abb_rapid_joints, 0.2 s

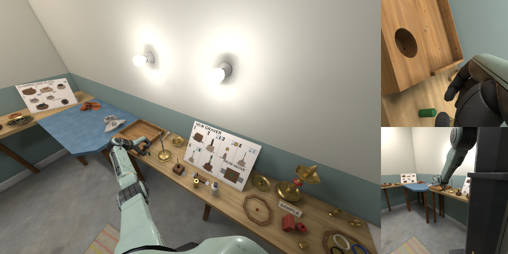R joints 12 45 51 -48 -82 34, 724 -305 48, -37 -35 -86, 59 -81 8, 11, tips 22 35 129, 23 78 130, 7 53 90, -14 48 80. Torso joints 594. Base. Head -48 40. Camera 87 -63 784, 51 -57 -64, -74 -67 0
MoveAbsJ [11.9,44.9,51.1,-48.1,-81.6,33.9], vmax, fine, tool0;
g_MoveTo 11.2;
Set_thumb [22.3,34.9,128.7];
Set_index [23.3,77.9,130.4];
Set_middle [7.5,52.5,89.6];
Set_ring [-13.7,48.1,79.6];
Set_torso [594.3];
Set_base [0.0,0.0,0.0];
Set_head [-47.9,40.1];

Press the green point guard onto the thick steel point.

MoveAbsJ [12.0,44.6,51.0,-48.0,-81.2,34.1], vmax, fine, tool0;
g_MoveTo 11.7;
Set_index [23.3,77.6,130.6];
Set_middle [7.4,52.6,89.8];
Set_ring [-13.7,48.1,79.7];
Set_base [0.1,0.0,0.0];
